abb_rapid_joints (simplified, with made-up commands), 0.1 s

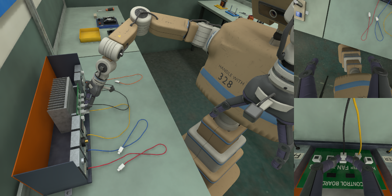R joints 108 41 -121 76 -54 -9 55, 590 -428 69, 49 -17 -85, 33 94 1, 8, tips 0 -12 145, 0 13 146. L joints 158 -9 -140 69 -70 80 -120, 389 126 354, 0 0 -100, 0 -100 0, 126, tips 0 75 146, 0 -74 147. Torso joints 424. Base. Camera 672 146 646, -43 -55 -71, -81 59 4
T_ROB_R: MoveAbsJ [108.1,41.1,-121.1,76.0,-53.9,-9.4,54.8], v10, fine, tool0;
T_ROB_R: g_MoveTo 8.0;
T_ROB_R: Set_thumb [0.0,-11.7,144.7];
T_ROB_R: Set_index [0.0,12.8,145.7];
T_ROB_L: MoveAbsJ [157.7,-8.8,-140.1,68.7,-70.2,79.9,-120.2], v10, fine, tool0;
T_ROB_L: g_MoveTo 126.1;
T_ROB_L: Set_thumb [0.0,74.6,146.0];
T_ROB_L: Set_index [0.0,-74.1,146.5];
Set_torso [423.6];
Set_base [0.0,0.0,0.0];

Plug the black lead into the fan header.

T_ROB_R: MoveAbsJ [107.5,40.5,-121.2,74.2,-53.3,-8.9,54.1], v80, fine, tool0;
T_ROB_R: g_MoveTo 0.0;
T_ROB_R: Set_thumb [0.0,7.3,134.7];
T_ROB_R: Set_index [0.0,-16.2,129.7];
T_ROB_L: MoveAbsJ [157.4,-9.2,-140.7,68.1,-69.8,80.3,-120.2], v30, fine, tool0;
Set_base [-0.2,0.1,0.0];
